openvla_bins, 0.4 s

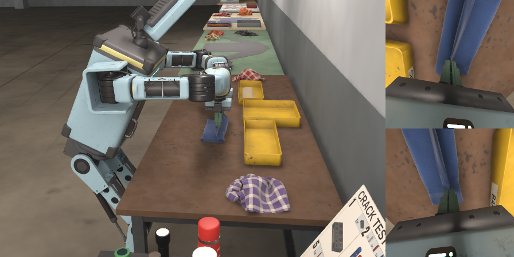R 113 -16 1781, 1 93 37, 99 4 -13, 2. L 135 -74 1926, 2 93 37, -99 -3 13, 2. Base. Camera 701, -1 -93 -37

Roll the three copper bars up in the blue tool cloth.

130 101 117 128 128 128 0 130 102 117 128 128 128 0 128 128 128
